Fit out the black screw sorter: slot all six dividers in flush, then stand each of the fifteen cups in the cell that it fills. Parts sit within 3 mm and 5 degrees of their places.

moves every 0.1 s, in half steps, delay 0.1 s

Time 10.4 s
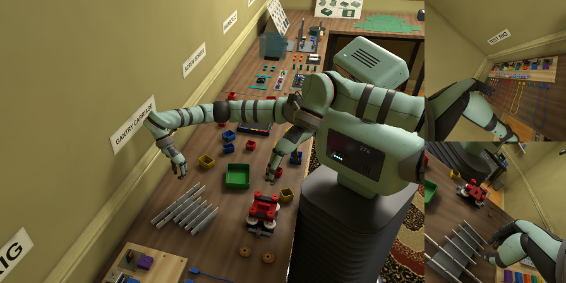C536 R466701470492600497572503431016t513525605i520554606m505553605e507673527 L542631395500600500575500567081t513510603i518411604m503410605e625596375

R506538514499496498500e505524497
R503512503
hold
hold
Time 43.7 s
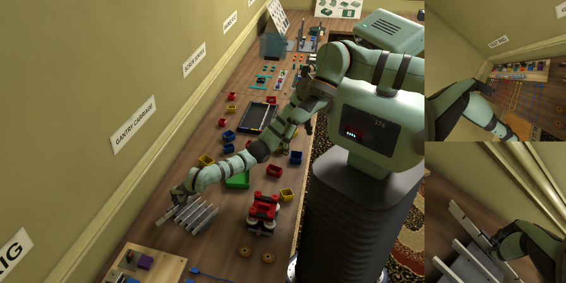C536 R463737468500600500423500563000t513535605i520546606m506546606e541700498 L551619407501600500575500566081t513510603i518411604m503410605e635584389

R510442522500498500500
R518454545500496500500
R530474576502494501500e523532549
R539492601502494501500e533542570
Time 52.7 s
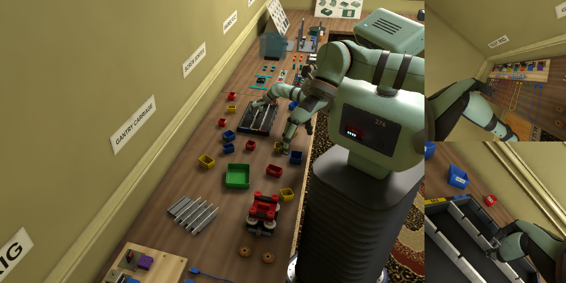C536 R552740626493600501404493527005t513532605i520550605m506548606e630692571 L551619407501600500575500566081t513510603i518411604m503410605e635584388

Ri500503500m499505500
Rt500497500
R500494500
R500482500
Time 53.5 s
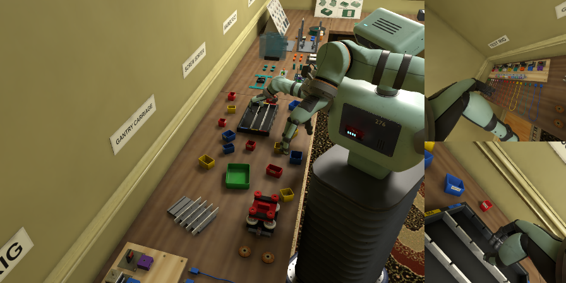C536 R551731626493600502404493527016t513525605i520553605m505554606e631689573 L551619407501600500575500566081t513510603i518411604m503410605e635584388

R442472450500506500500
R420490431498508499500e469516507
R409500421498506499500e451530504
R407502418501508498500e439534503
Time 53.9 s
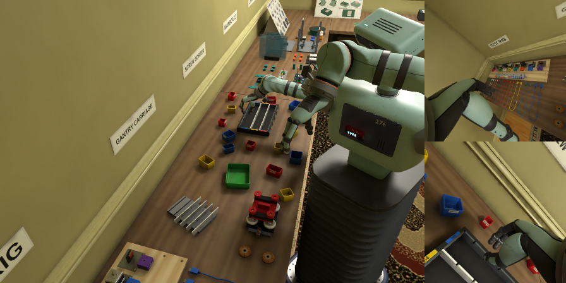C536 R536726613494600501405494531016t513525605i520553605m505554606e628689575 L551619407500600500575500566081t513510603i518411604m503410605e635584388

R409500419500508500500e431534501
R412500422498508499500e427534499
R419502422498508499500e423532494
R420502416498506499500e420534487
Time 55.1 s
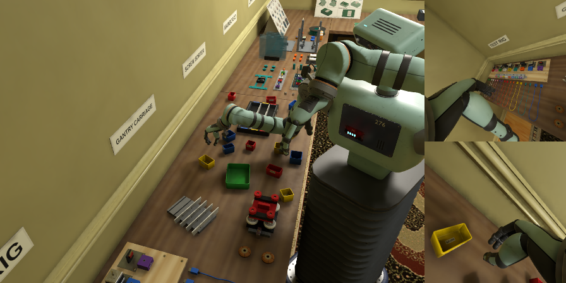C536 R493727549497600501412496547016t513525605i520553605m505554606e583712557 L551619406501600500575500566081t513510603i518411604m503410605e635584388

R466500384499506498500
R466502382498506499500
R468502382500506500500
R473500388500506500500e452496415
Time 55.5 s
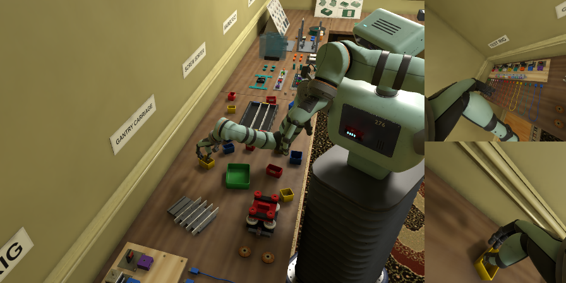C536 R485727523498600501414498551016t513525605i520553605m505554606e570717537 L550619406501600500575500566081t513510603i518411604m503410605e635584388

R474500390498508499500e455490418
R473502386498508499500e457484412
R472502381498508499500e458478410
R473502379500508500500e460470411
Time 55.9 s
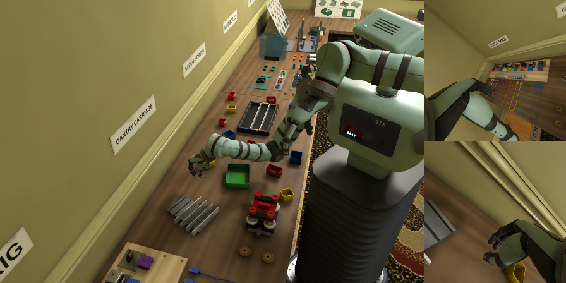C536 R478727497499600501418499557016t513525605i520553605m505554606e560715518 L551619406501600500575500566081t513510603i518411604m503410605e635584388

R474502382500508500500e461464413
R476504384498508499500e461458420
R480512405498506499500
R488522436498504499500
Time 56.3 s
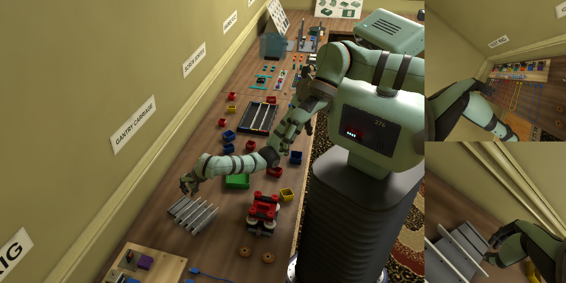C536 R472728471500600501422500562016t513525605i520553605m505554606e551707498 L551619406501600500575500566081t513510603i518411604m503410605e635584389

R494528465
R500528487
R502520499
R502510501499500502500
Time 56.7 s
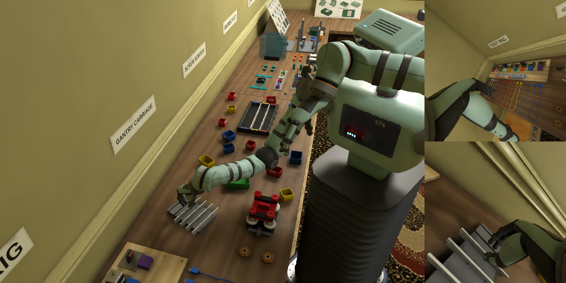C536 R470734464501600500422500563016t513525605i520553605m505554606e549704493 L551619406501600500575500566081t513510603i518411604m503410605e635584389

hold
hold
hold
hold
hold
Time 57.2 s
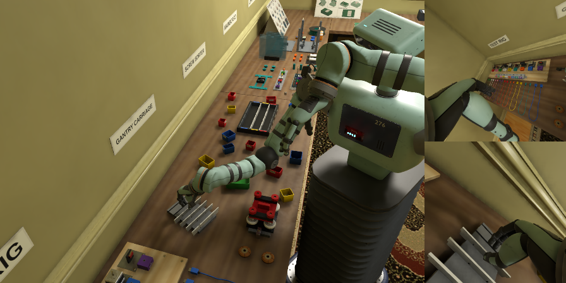C536 R470734464500600500422500563016t513525605i520553605m505554606e549704493 L551619406501600500575500566081t513510603i518411604m503410605e635584389

R503500503
hold
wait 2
R502506501
R502512501
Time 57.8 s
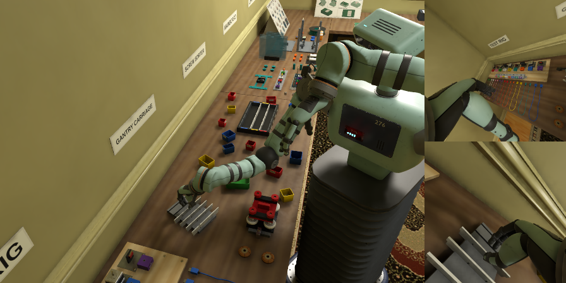C536 R470734464500600500422500563016t513525605i520553605m505554606e549704494 L551619406501600500575500566081t513510603i518411604m503410605e635584389

R502520501
R500528500t500503500i500497500m500496500
R500524500t500506500i500495500m500494500
R502516501i500495500m500494500
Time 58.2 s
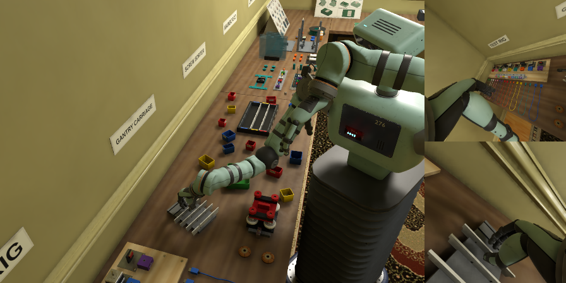C536 R470739464500600500422500563015t513526605i520553605m505553606e549704494 L551619406501600500575500566081t513510603i518411604m503410605e635584389

Rt500505500i500494500m500494500
R502502501t500505500i500494500m500494500
Rt500505500i500494500m500494500
Rt500502500i500497500m500498499
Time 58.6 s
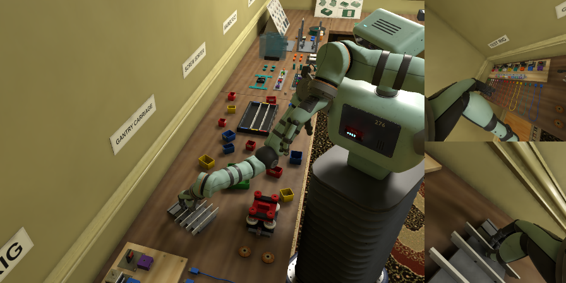C536 R470741464500600500422500563002t513532605i520546606m505546606e549705495 L551619406501600500575500566081t513510603i518411604m503410605e635584389

Rt500505498i499497499m500497498
R502500501t501509496i498496497m499495496
R502498501t501512495i498496498
R502488501i499496497
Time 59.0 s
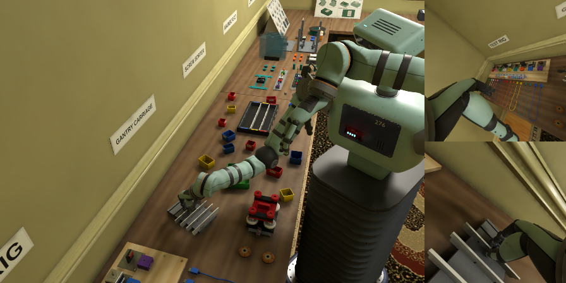C536 R470741465500600500422500563000t513532605i520544606m505544606e549704495 L551619406501600500575500566081t513510603i518411604m503410605e635584388

R502474501t501512496i499494498m500494498
R504454501
R505442504m500493497
R508444521500492500500e500502508
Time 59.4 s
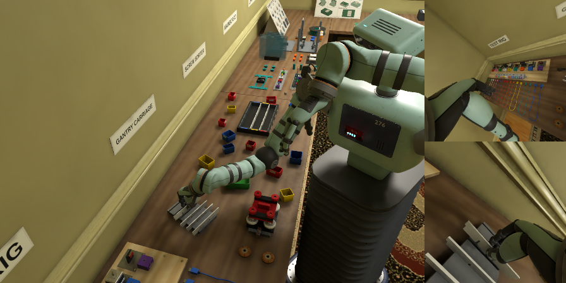C536 R470735465500600500422500563000t513534604i520545606m506545606e549704494 L551619406501600500575500566081t513510603i518411604m503410605e635584389

R516456546500482500500e508518538
R525476578500470500500e521536571
R530494603500460500500e530544603
R532502610500456500500e532536618
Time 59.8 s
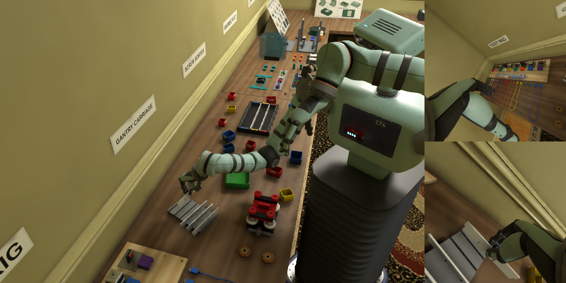C536 R473725475500600500415500552000t513533604i520544606m506544606e552709502 L551619406501600500575500566081t513510603i518411604m503410605e635584388

R534504610501456498500e535524623
R536506613501456498500
R534506616500454500500
R533504620500456500500
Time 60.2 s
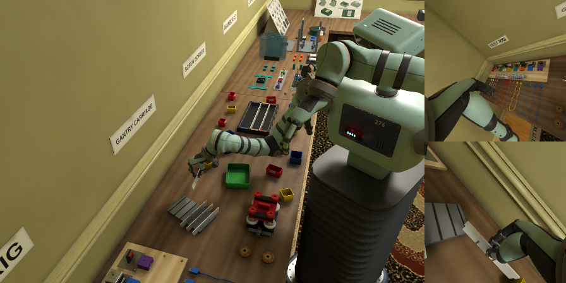C536 R480725499500600500402500520000t513533604i520544606m506544606e561715530 L551619407501600500575500566081t513510603i518411604m503410605e635584388

R533504620500460500500
R531504615500464500500
R527504612501466498500
R527504614501466498500
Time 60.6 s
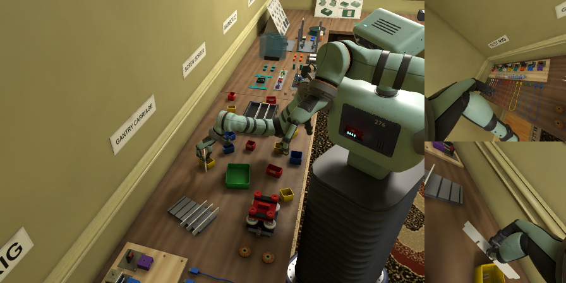C536 R487726525500600500401500489000t513533604i520544606m506544606e573710557 L551619407501600500575500566081t513510603i518411604m503410605e635584388

R528502617500466500500
R531502615499466502500e544460555
R532504612500466500500e536466542
R534504610500466500500e529466538
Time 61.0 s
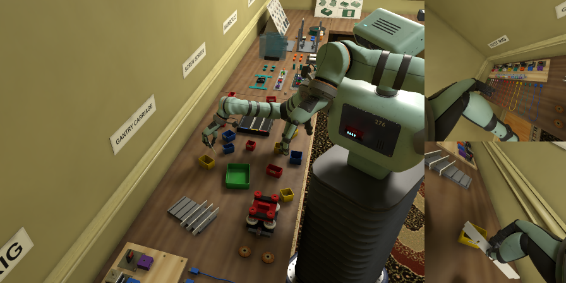C536 R493726551500600499407500463000t513533604i520544606m506544606e584700573 L551619406501600500575500566081t513510603i518411604m503410605e635584388

R544504607502464501500e527466535
R566504594502462501500e537468530
R585504581500464500500e549472525
R593502567500466500500e553474520
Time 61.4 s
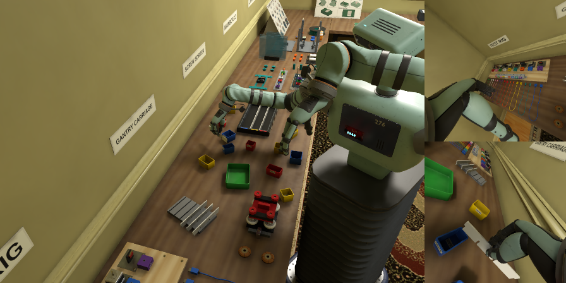C536 R503727574500600499420500439000t513533604i520544606m506544606e592693581 L550619407501600500575500566081t513510603i518411604m503410605e635584388

R597504560502464501500e552476515
R601504561501464498500t502511496e552470515
R605506562501464498500e547468516
R607506563501462498500e544466513
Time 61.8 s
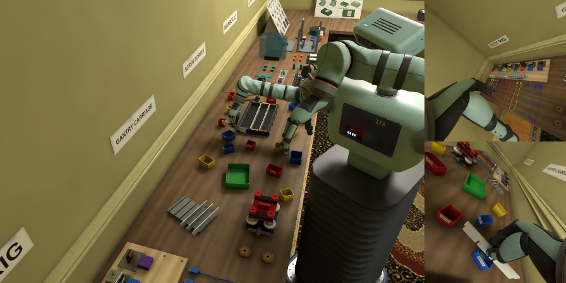C536 R524727589499600499439499421000t513533604i520544606m506544606e604688584 L551619406501600500575500566081t513510603i518411604m503410605e635584388

R603506562501462498500e536466513
R587514551501470498500
R566522536501478498500
R538524520501486498500
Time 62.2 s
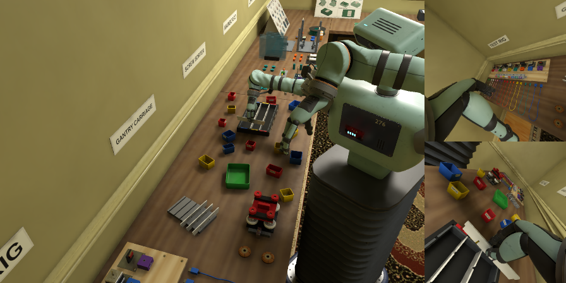C536 R546729602499600499462499408000t513533604i520544606m506544606e613682586 L551619407501600500575500566081t513510603i518411604m503410605e635584388

R517522507
R506514500501498498500
hold
hold
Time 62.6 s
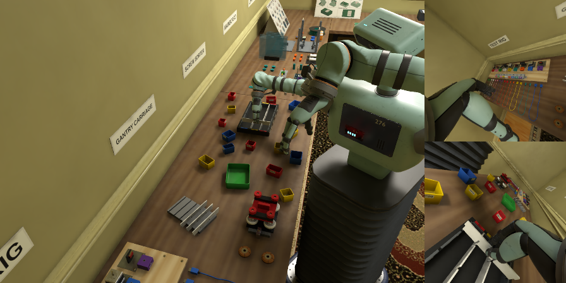C536 R551733605500600499468499405000t513533604i520544606m506544606e613682586 L551619407501600500575500566081t513510603i518411604m503410605e635584388

hold
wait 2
R500502500
hold
hold
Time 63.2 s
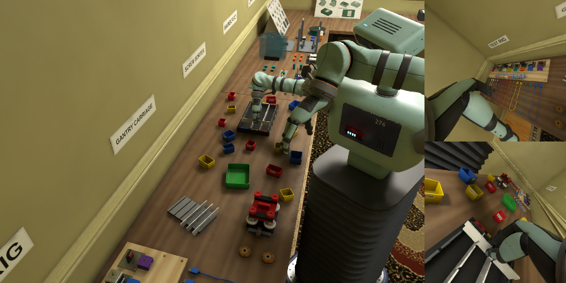C536 R551733605500600499468499405000t513533604i520544606m506544606e613682586 L551619407501600500575500566081t513510603i518411604m503410605e635584388

hold
R498502499491498502500
R496504501482496505500
R498508501
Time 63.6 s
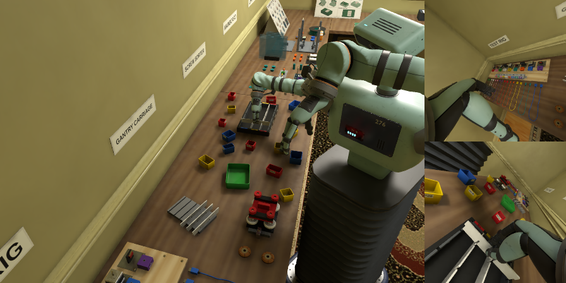C536 R550733605499600494469494405000t513533604i520544606m506544606e612682586 L551619406500600500575500566081t513510603i518411604m503410605e635584388

R500510500
R502510499
R502508499
R502508501499500502500
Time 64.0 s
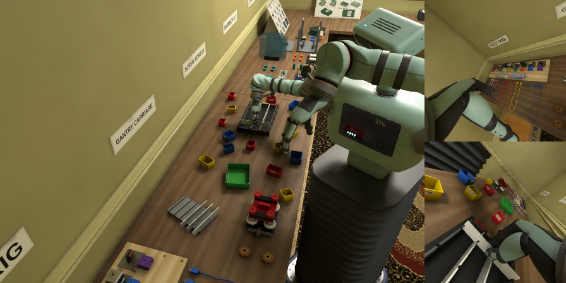C536 R550735605498600491470491405000t513533604i520544606m506544606e609683586 L551619407501600500575500566081t513510603i518411604m503410605e635584388

R502512501
hold
hold
hold
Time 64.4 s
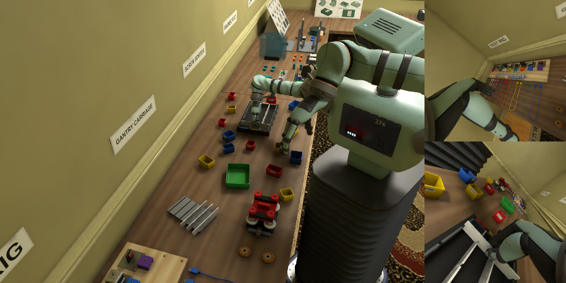C536 R550737605497600491470490405000t513533604i520544606m506544606e609684586 L551619407501600500575500566081t513510603i518411604m503410605e635584388

hold
R502502501
R502504501
R501506498500498500500
hold
R500504500
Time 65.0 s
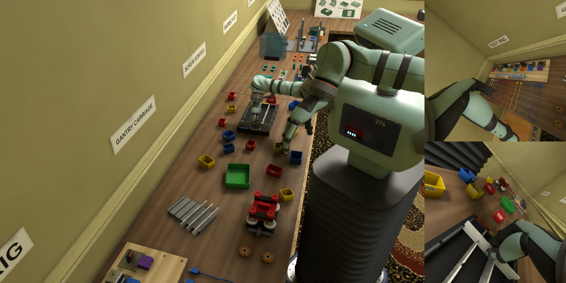C536 R550737605497600491470490405000t513533604i520544606m506544606e608684586 L551619407501600500575500566081t513510603i518411604m503410605e635584388

R502506501
R502506499
R501504498
R501504498501500502500
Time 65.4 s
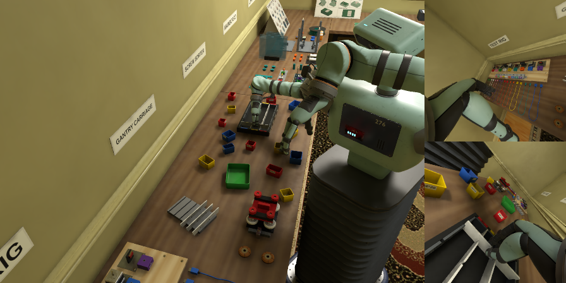C536 R550738605497600491470490405000t514533604i520544606m506544606e608684586 L551619407501600500575500566081t513510603i518411604m503410605e635584388

R502506499503500505500
hold
hold
hold
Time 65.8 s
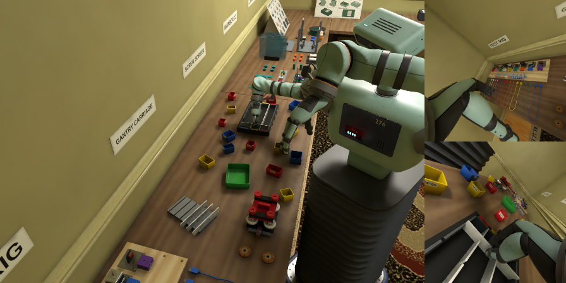C536 R550739605495600492471491405000t514533604i520544606m506544606e609685585 L551619407501600500575500566081t513510603i518411604m503410605e635584388

R502506501
R502510499t501508497i499495498m499495498
R502510499t500503499i500498499m500498499
R502508501t500499500i500501500m500501500
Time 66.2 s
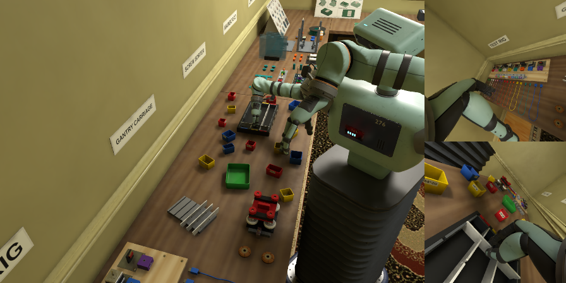C536 R550740605495600492471491405000t514533604i520544606m506544606e608686585 L551619407501600500575500566081t513510603i518411604m503410605e635584388

Rt500499500i500502500m500502500
Rt500498500i500502500m500502500
Rt500498500i500502500m500502500
Rt500495500i499507500m500507500
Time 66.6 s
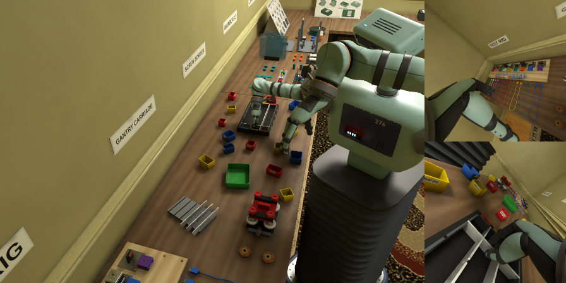C536 R550741605495600492471491405003t513531605i521546606m506546606e608686584 L551619407501600500575500566081t513510603i518411604m503410605e635584388

Rt500494500i499508500m500508500
Ri499506500
R501490498m499502500
R501476498t499499500
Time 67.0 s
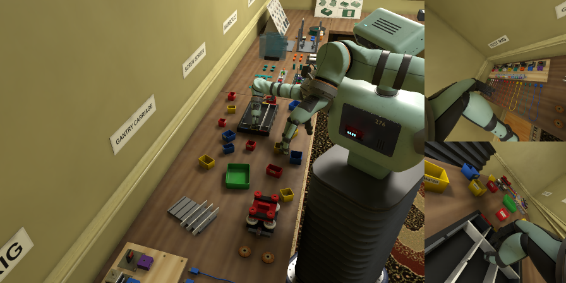C536 R550741605495600492471491405015t513526605i520553606m506553606e608686584 L551619407501600500575500566081t513510603i518411604m503410605e635584388

R501458498m499500499
R499444498500502500500i500499499
R479446486498508499500e508480509
R455458468498518499500
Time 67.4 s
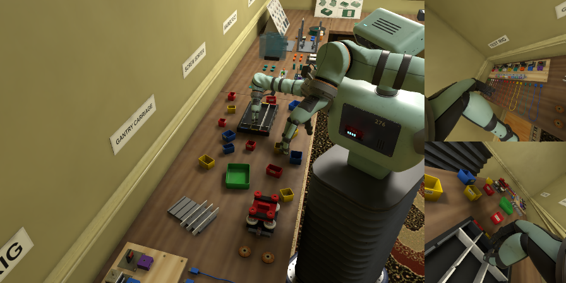C536 R549732605496600492470491405017t513525605i520554606m505554605e611681587 L551619407501600500575500566081t513510603i518411604m503410605e635584388

R429478450499526498500
R410494438499534496500
R403500434499536498500
R407502435501536498500e461534484
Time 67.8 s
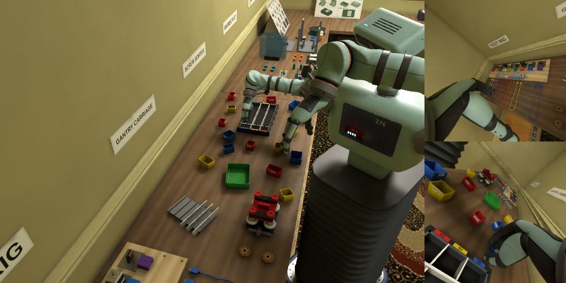C536 R534726595497600492452492412016t512525605i520553605m505554605e608683586 L551619407501600500575500566081t513510603i518411604m503410605e635584388

R405502434501536498500e455534483
R401502431501538498500e449530483
R405502426501540498500e449528483
R413502420500538500500e449526481
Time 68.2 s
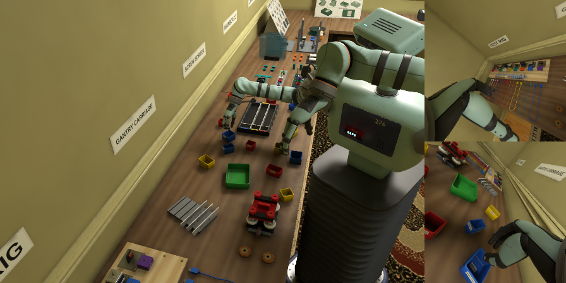C536 R513726580498600494430494429016t512525605i520553605m505554605e598690583 L551619407501600500575500566081t513510603i518411604m503410605e635584388

R432500411500536500500e461526478
R454500401500534500500e472526475
R468502390501534498500e474530469
R472502383501534498500e465534463
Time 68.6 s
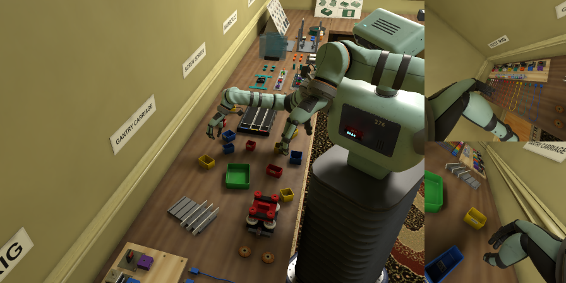C536 R497726561498600495413495451016t512525605i520553605m505554605e589696578 L550619406501600500575500566081t513510603i518411604m503410605e635584388

R474502384500534500500e457538454
R476502389501534498500e451538446
R475500388501534498500e444540434
R474500384500534500500e439540417
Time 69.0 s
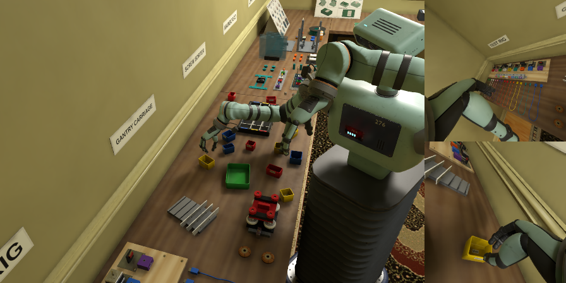C536 R491727536498600496403498475016t512525605i520553605m505554605e580704568 L551619406501600500575500566081t513510603i518411604m503410605e635584388

R475500380500536500500e438540400
R477500379501538498500e439536382
R480500384501540498500
R481500386501544498500
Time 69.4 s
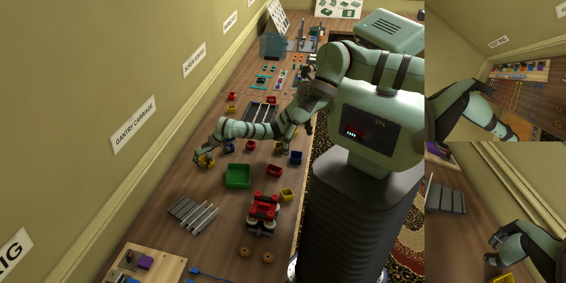C536 R484727509499600497400499502016t512525605i520553605m505554605e567713546 L551619406501600500575500566081t513510603i518411604m503410605e635584388

R484502383501546498500
R486502379502548499500
R486502379502550499500e462472366
R486504383502548501500e461458384
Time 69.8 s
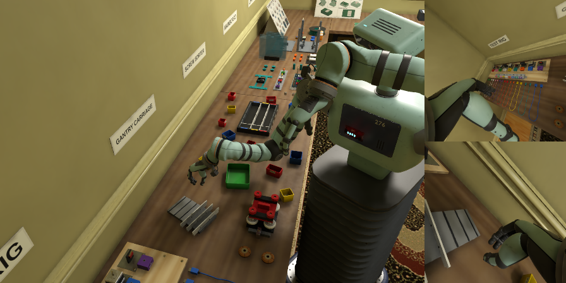C536 R480727483500600499407500537016t512525605i520553605m505554605e558714514 L551619406501600500575500566081t513510603i518411604m503410605e635584388

R491514410502538501500e472460410
R495526440500524500500
R498530470498512501500
R500526492
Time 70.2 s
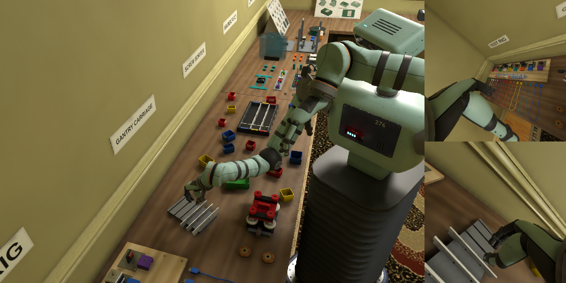C536 R477730463500600500421500562016t512525605i520553605m505554605e552706494 L551619406501600500575500566081t513510603i518411604m503410605e635584389

R502516501
R501508502500500500500
hold
R502500501
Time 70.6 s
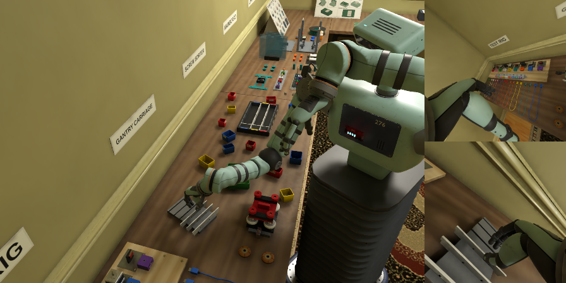C536 R477734462500600500423500563016t512525605i520553605m505554605e552706494 L551619407500600500575500566081t513510603i518411604m503410605e635584388

hold
R504506501
R504514501
R504522501
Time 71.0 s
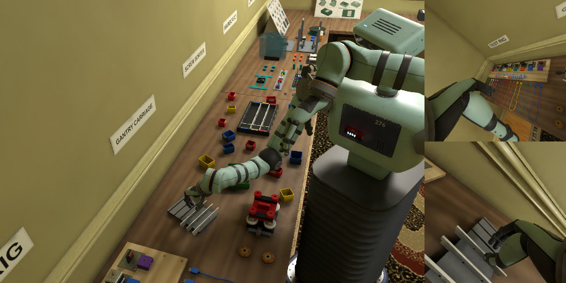C536 R477734462500600500423500563016t512525605i520553605m505554605e552707494 L551619406501600500575500566081t513510603i518411604m503410605e635584388

R504528501t500502500m500499500
R504526499t500505500i500497500m500496500
R504520499t500505500
R502514501t500505500i500497500m500496500
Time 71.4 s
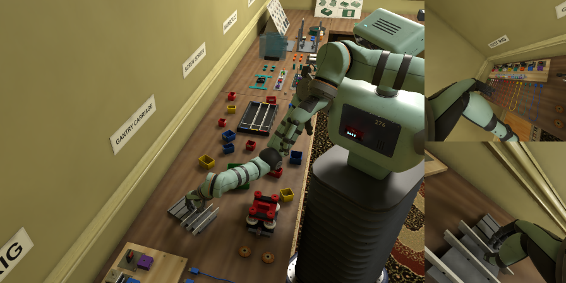C536 R478739462500600500423500563014t512526605i520553605m505553605e553707495 L551619406501600500575500566081t513510603i518411604m503410605e635584388

Rt500505500i500496500m500496500
R502500501t500505500m500496500
Rt500505500i500496500m500495500
Rt500505500i500496500m500495500
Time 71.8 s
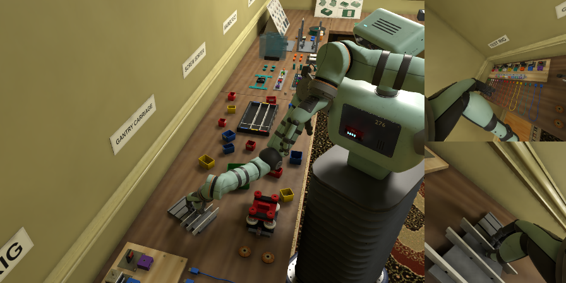C536 R478741462500600500423500563003t513532605i520548605m505548605e553707496 L551619406501600500575500566081t513510603i518411604m503410605e635584388

Rt500501500i500496501m500501500
Rt500504499i500499500m500499499
R502500501t501508497i499498498m500496498
R502494501t501512495i499495496m500494497
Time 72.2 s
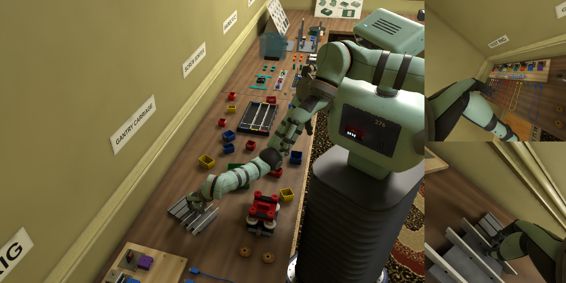C536 R478741462500600500423500563001t513533605i520547607m505547606e553707496 L551619406501600500575500566081t513510603i518411604m503410605e635584388

R502484501t501513495m500494497
R502468501t501512496
R504446501t501511496
R505436512
